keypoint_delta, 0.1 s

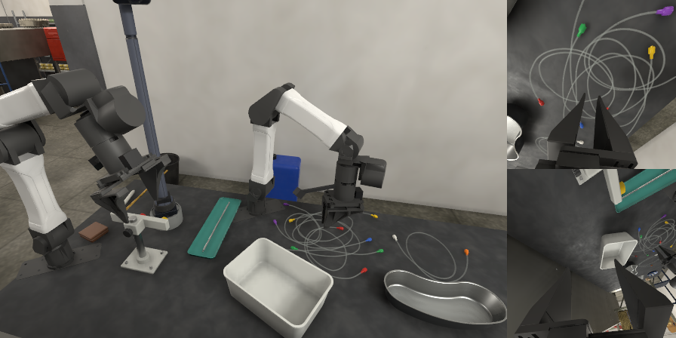R -237 343 457, 43 89 -14, 48 -10 87, 75. L 212 533 631, 3 100 -7, 0 7 100, 21. Camera 602, 0 49 87, 100 0 0

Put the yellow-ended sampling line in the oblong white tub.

R471478497528479480504499493 L503525499495499501500500501
